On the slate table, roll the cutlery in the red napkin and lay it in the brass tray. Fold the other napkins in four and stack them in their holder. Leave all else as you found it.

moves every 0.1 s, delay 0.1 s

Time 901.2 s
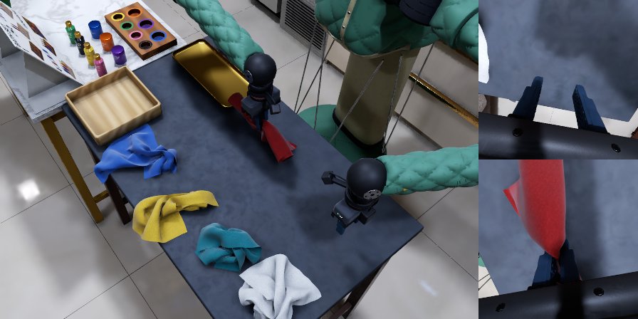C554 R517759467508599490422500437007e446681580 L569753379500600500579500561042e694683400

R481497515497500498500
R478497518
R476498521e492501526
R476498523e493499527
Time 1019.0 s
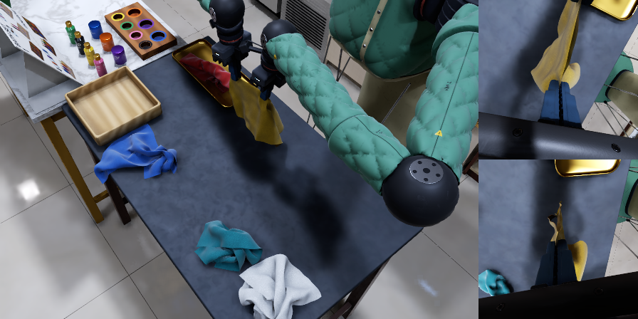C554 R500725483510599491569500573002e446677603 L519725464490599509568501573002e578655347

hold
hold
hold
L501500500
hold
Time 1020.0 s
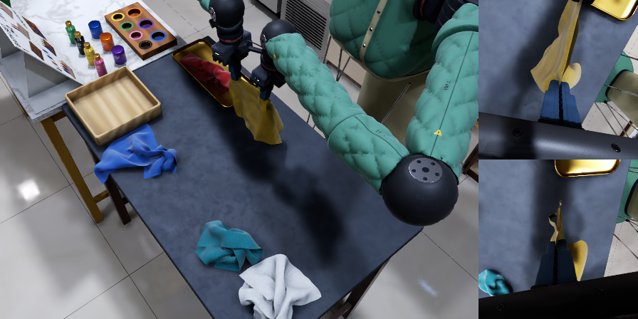C554 R499725483511599491568500573002e446677604 L519725464490599509568501573002e578655347

R502500500
R505507496 L505506496
R509515491 L509516492
R507522488 L507523489
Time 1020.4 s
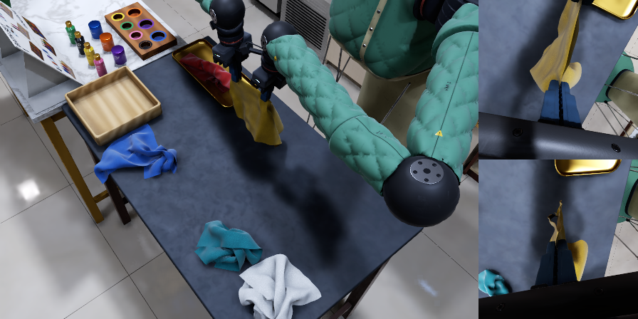C554 R501728481511599491568499573002e446680601 L521728463490599509568500573002e580657345

R500524489 L500524489
R493524490 L493523489
R489523490e501510494 L489522490
R487519489 L487520489
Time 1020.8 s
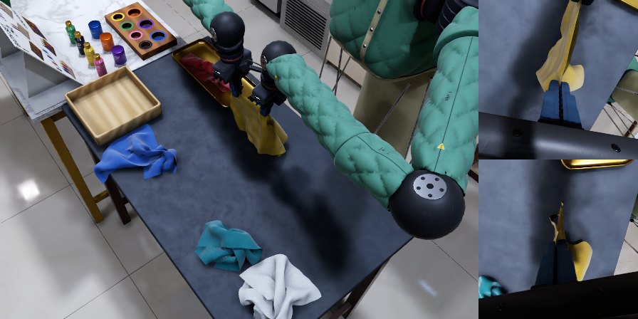C554 R498740476511599491568499573002e446685598 L517740457490599509568500573002e583664344

R486518488 L486519488
R486518486 L485518486
R485516485 L485517485e503508499
R484514484 L485515484e502506500
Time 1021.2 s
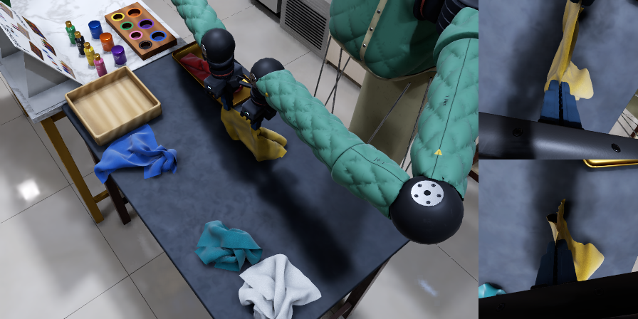C554 R492747471511599491568499573002e447688595 L512747452490599509568500573002e584668344

R483514484 L484514484e501505500
R484515485 L484513485
R485515485 L484514485
R486514486 L486515486
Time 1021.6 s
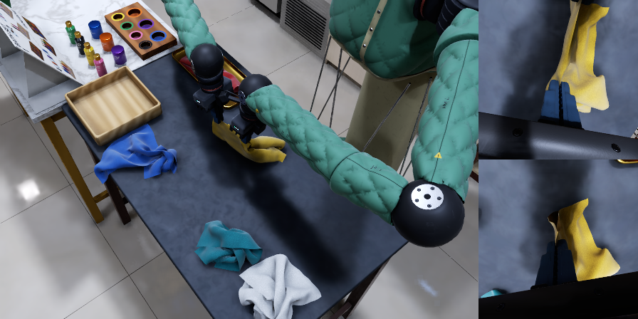C554 R485754464511599491568499573002e447691590 L504753445490599509568500573002e585670344

R487514487 L487515487
R487515488 L487515488
R487515488 L487514488
R488515488e500506486 L488515488
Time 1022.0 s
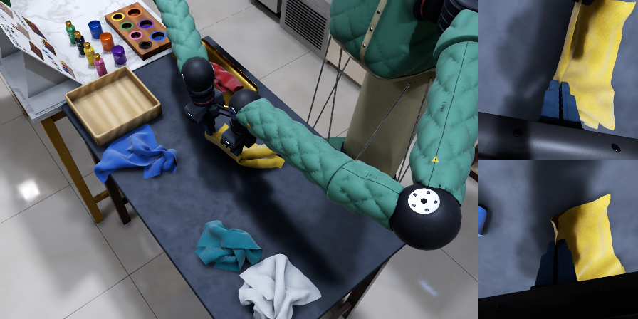C554 R479760458511599491568499573002e447695586 L498760440490599509568500573002e585673344

R489515489 L488515489
R489514490 L490514490e495506503
R491512491 L491512491
R492511492 L492512492
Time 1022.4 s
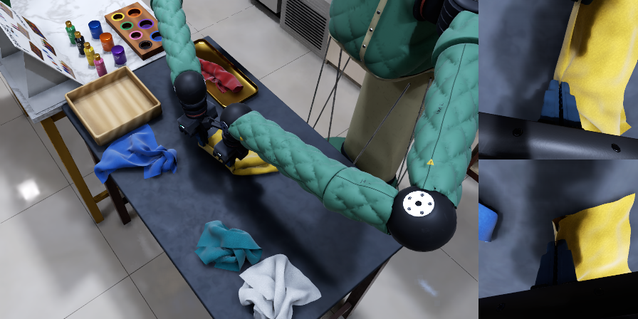C554 R474767454511599491568499573002e447696582 L493767435490599509568500573002e584675345

R492512493 L493513493
R493512493 L493511493
R494510494 L494510494
R496507496 L496507496
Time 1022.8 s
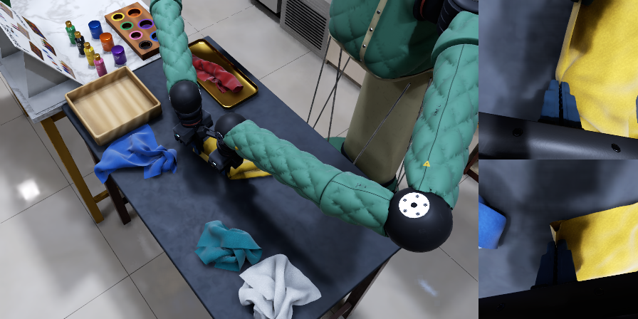C554 R471772451511599491568499573002e448699580 L490772432490599509568500573002e584678345

R498504498 L498504498
R500501499 L499501500
hold
hold
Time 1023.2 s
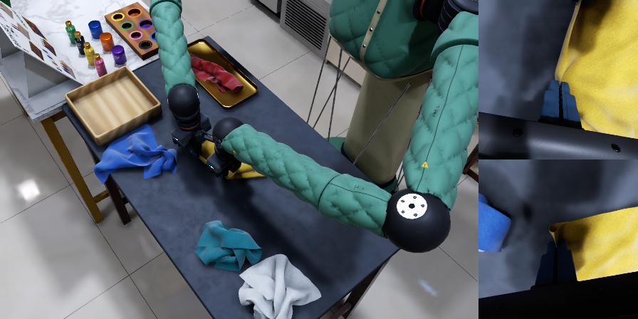C554 R470773450510599491568500573002e448699579 L489774431490599509568500573002e583679346

R501501501
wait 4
R501500500500500500514 L500498500500500500514
R500499500500500500524 L499498499500500500524
R499498499 L499496498
R497494499500500500528 L499494497500500500513
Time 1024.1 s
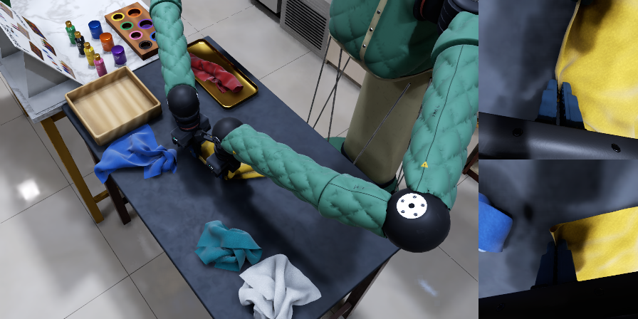C554 R469773450510599491568500573002e448699579 L489774431490599509568500573025e583679346

R495488499 L500488495
R494482501 L502482493
R494475505 L506475493e507488495
R494469509 L510469495e509485494
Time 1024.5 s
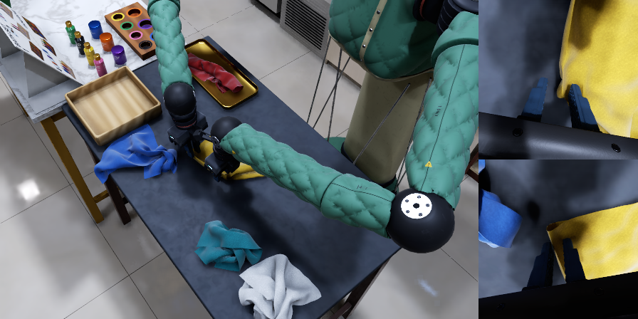C554 R467768449510599491569500573030e447696580 L489768428490599509568500573030e586675344

R497468512 L512468498e508485495
R499472513 L513472500e507487496
R501478512 L511479502
R501485509 L509486503
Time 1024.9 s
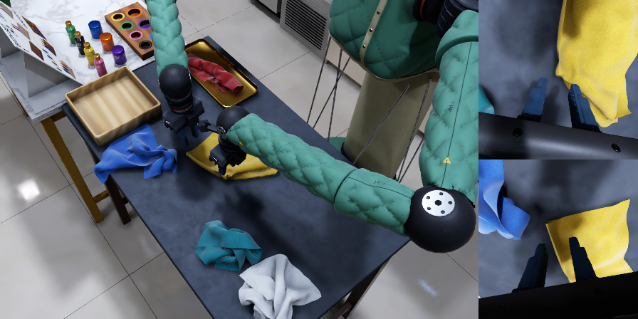C554 R466756454510599490568500573030e446691585 L494756427489599509568501573030e591668341

R501492506 L505492502
hold
hold
hold
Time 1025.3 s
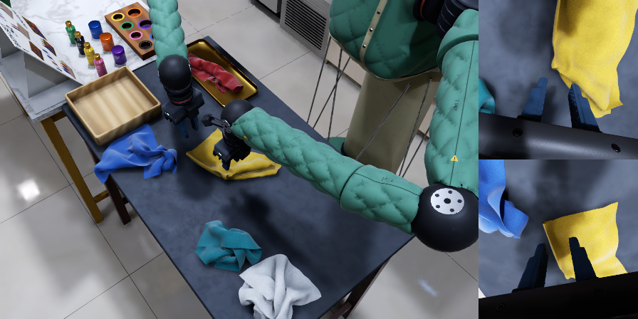C554 R466754456510599491568500573030e446690586 L495754428490599509568500573030e592667341

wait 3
R501499501
hold
hold
R501498504e500499497 L504499503500499499500
R502498507501500501500e499496500 L509499506500497499500
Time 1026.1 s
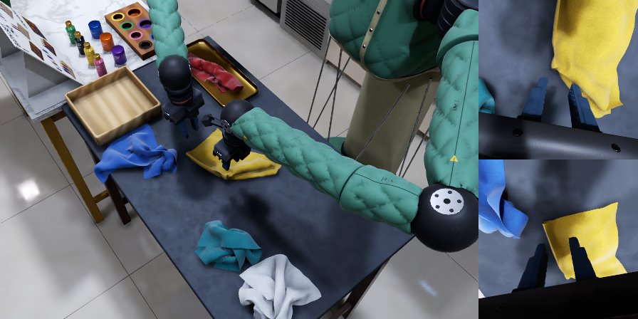C554 R466754456510599491568500573030e446690587 L495754428490599509568500573030e591667341

R503498513502500503500 L515499510499494497500
R505498518504499504500 L522499514498491496497
R508498523504498504500 L527499519497489495500
R510498527504498505500 L530501521497488495500
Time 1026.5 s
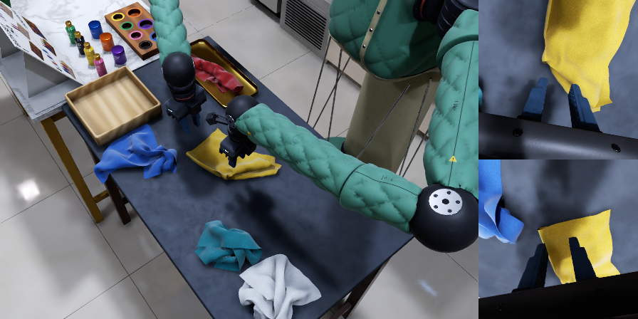C554 R467754462506600495568500574030e446687590 L502754432493600507560499580030e591668341

R513498530504497504500 L531502522496487495500e489503504
R516497531504496504500 L531503523496486496500e488505505
R517497528502495502500 L526504520496487497500e488506505
R518498525501495501500 L521506516497489498500
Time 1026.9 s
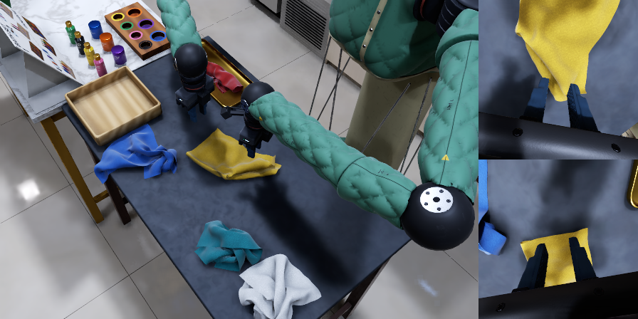C554 R473753474500600500564500577030e446685598 L515755441499600501544500590027e587670343

R517498521501496500500 L517509513498491499497
R517497518500496500500 L514513511498493500497
R516497517500495500500 L513517510497494500497
R517497517500494500500 L511518509497494501500
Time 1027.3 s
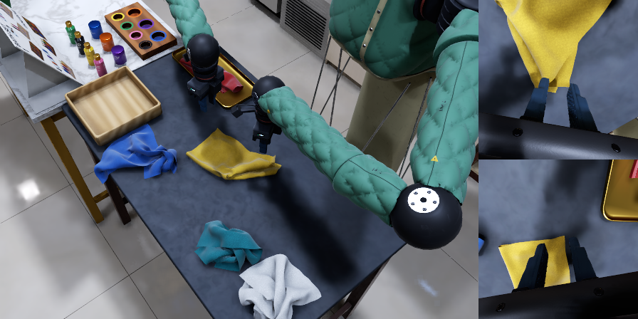C554 R479752483500600500559500581030e448685605 L521760447500600497532503595024e584675345

R516497515500495500500 L509517507498495501500
R514498512500496500500e501498505 L507515505498496501500
R511498508501497500500 L505511504499497501500
R507498505501498500500 L503506502
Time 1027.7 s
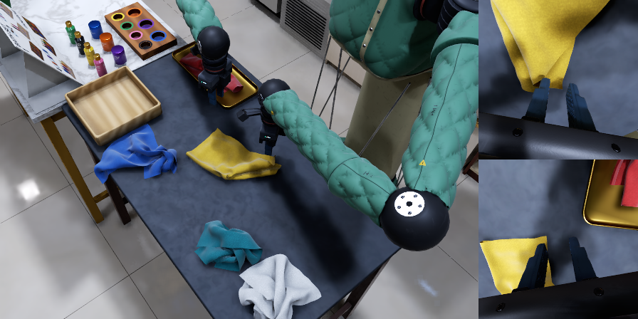C554 R485752488500600500553500585030e449684608 L525768449499600493525507597024e582680346

L502502501500499501500
hold
hold
hold
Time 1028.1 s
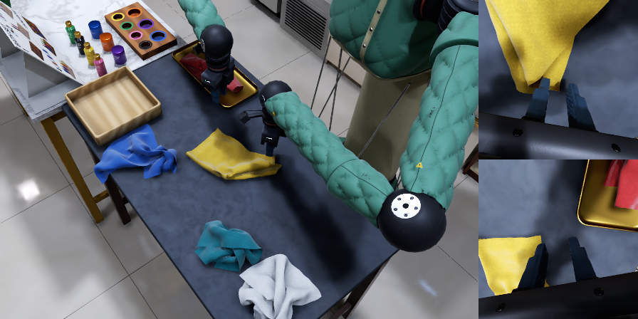C554 R486752489500600500552500585030e449684608 L525769450498600493524507597024e582681346

L501500500
L501502499
L501505499
L501508499e498501501
L501511499e498504502
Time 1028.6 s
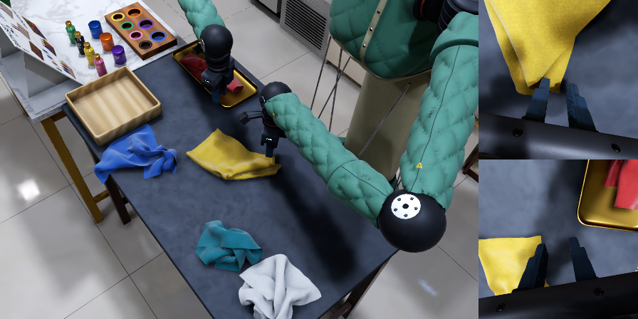C554 R486752489500600500552500585030e449684608 L525771450498600493524507597024e582682347

L501512499
L501509499
L501505499
L501503500
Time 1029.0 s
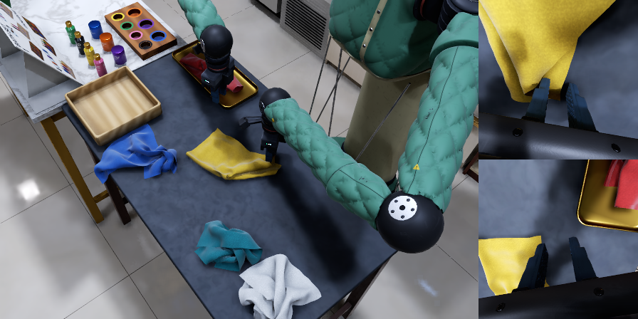C554 R486752489500600500552500585030e449684608 L525775449498600493524507597024e583684347

L501503500
hold
L501500500
hold
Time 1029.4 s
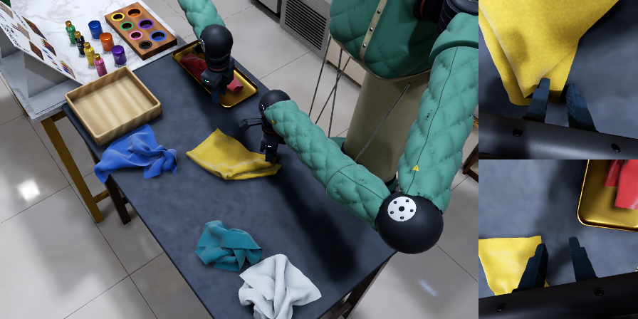C554 R486752489500600500552500585030e449684608 L525776449498600493524507597024e583685347

hold
L501500500500500500496
L501500499500500500491
L501500498
L500499497500500500492
L500499497500500500492
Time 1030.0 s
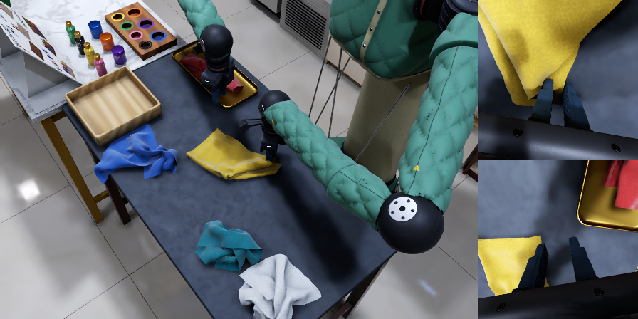C554 R486752489500600500552500585030e449684608 L525776449498600493524507597007e583684347

hold
L501501498
L500501497
L500501497
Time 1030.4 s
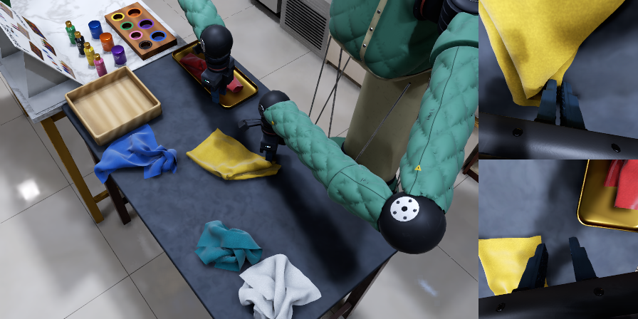C554 R486752489500600500552500585030e449684608 L524776448499600493524507597007e584684346

L501501497
L501501498
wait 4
L501500500
L500497500501500500500
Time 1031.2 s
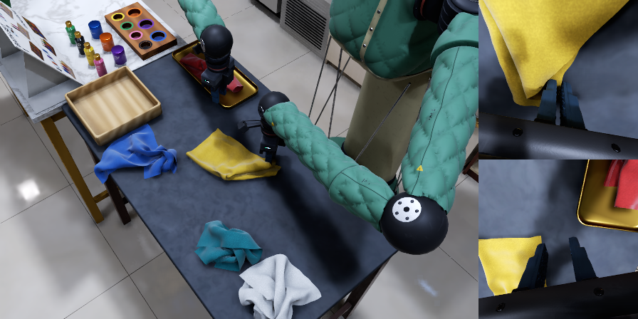C554 R486752489500600500552500585030e449684608 L524776447499600493524507597007e584684346

L500493500502500500500
L499490501503500500500
L499487501503500499495
L498484500504500499500
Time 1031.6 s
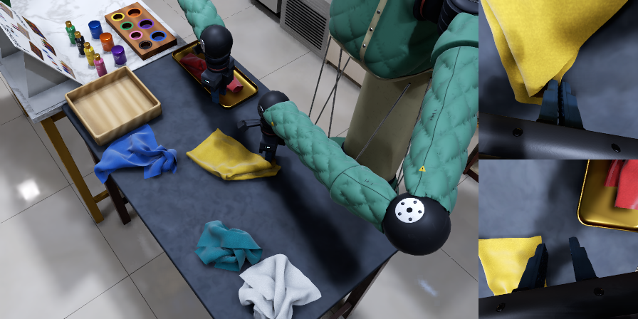C554 R486752489500600500552500585030e449684608 L524773447499600496524504597004e585682345

L497481499e502488497
L497480498502501500500
L495478495501504500500
L492476491500506500500
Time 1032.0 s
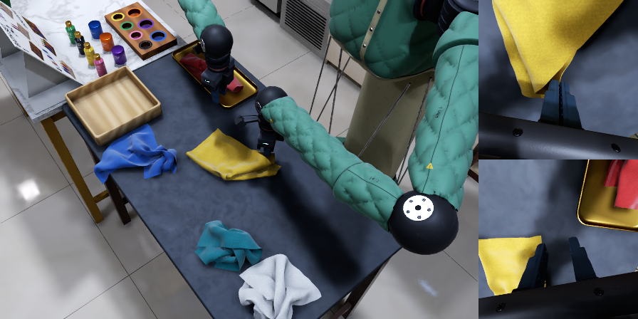C554 R486752489500600500552500585030e449684608 L522766446500600500525500597002e587677344

L490475489500508500500
L490477487500509500500
L489478485500511500500
L489480484499511500500
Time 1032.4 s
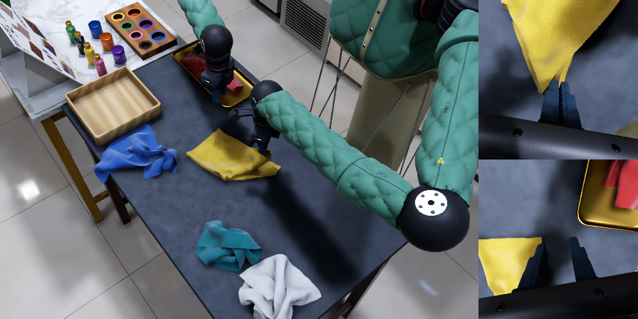C554 R486752489500600500552500585030e449684608 L518756441500600500537500593002e589670342

L489482481500512500500e504484498
L490484476500513500500
L494487472500513500500
L498489469500512500500
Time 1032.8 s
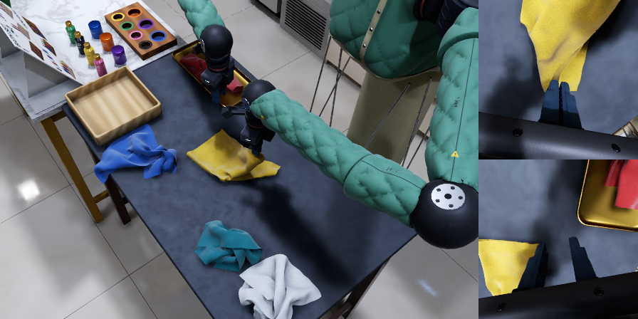C554 R486752489500600500552500585030e449684608 L513749433500600500553500585002e594663340

L501491467500511500500
L504493467499510500500
L506495467499509501500e523494494
L506496468500508501500
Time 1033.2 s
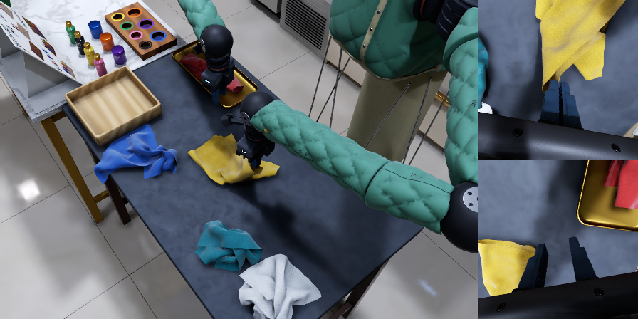C554 R486752489500600500552500585030e449684608 L513746419500600500566500575002e605660336

L506497471500507500500
L507497475500506499500
L506498483499504500500
L503498490499502500500
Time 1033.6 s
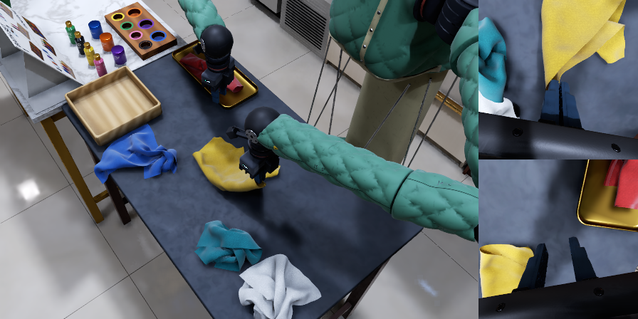C554 R486752489500600501552500585030e449684608 L516746406500600500573500569002e615659334

L502499496
L501499499
hold
hold
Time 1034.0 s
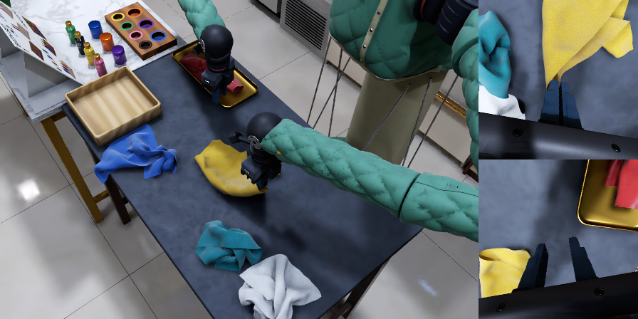C554 R486752489500600501552500585030e449684608 L516746405500600499573500568002e616659334

hold
R505499498500499500500
R510499494500497500500
R519499488500495500500
R528500481500494500500
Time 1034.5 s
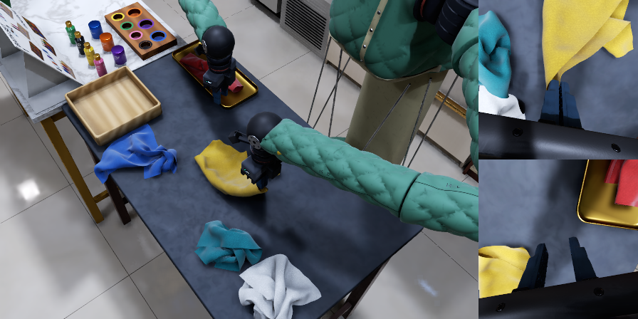C554 R489752487500600501550500587030e448685604 L516746405500600499573500568002e616659334

R535502475500493500500e493509458
R538503472500491500500e495511451
R538503470500491500500e496512450
R538505468499491500500e499514447
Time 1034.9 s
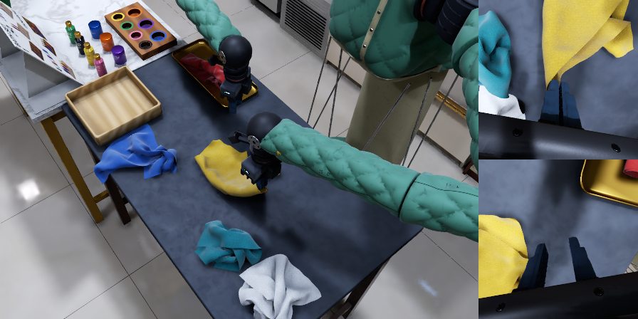C554 R503753476500600501540499592030e445690584 L516746405500600499573500568002e615659334

R535507466499491500500e501513446
R532508465500491500500e503512446
R528508465500492500500e506513449
R524510465499492500500e507512455 L500498502
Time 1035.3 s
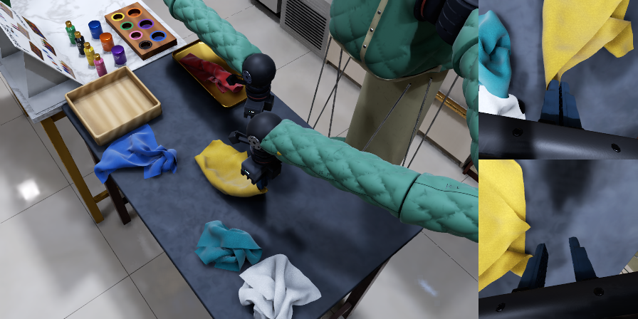C554 R517757461500600501527499596030e447695561 L516746405500600500573500568002e615659334

R522513466498493500500e508512460
R520516467497493500500e510514463
R518521471497494500500e511516469
R515524477498496500500
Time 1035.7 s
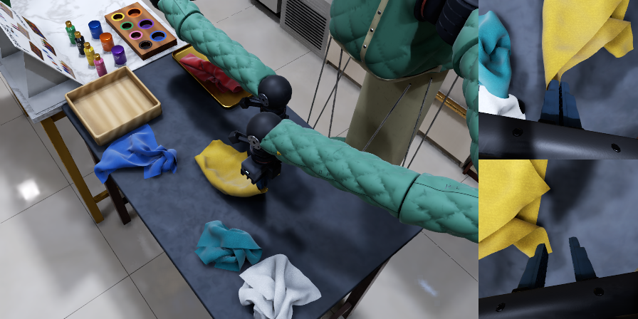C554 R526763447500600499517501599030e451700545 L516746405500600499573500568002e615659334

R510522486
R505520493499499500500
R502517498
R501514500
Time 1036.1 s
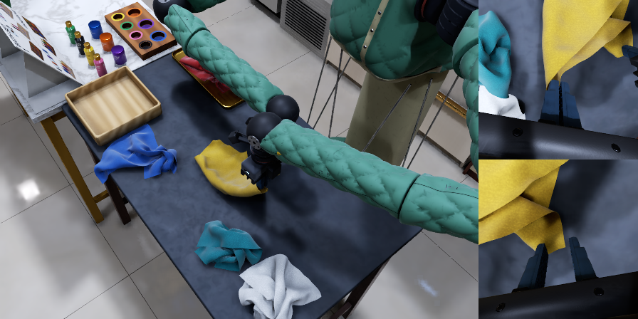C554 R529773441500600498514502599030e454706541 L516746405500600500573500568002e615659334

R501509500
R501505501
hold
R500500502
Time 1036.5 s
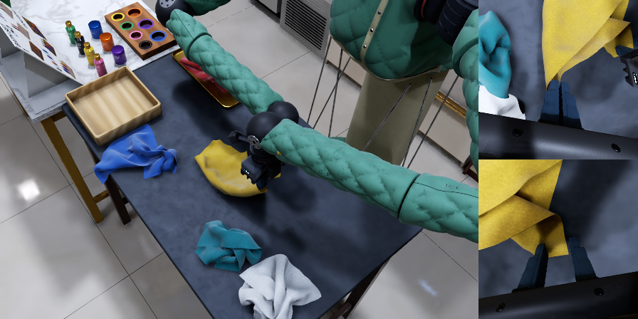C554 R530777440500600497514503599030e454707541 L516746405500600500573500568002e615659334

hold
hold
R500500500500500500495
R500500500500500500490
R500500499
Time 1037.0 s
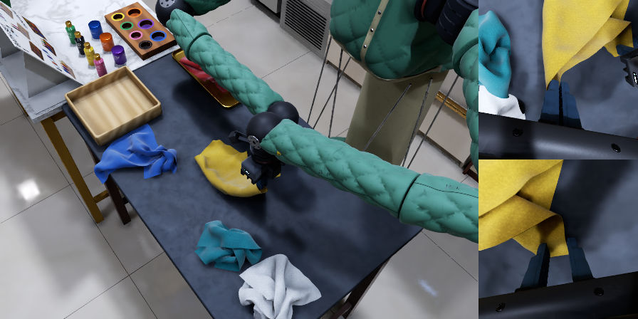C554 R530777440500600497514503599020e454707541 L516746405500600500573500568002e615659334

R500500499500500500490
R500500499
R500500499501500500497
R500500499501501500495
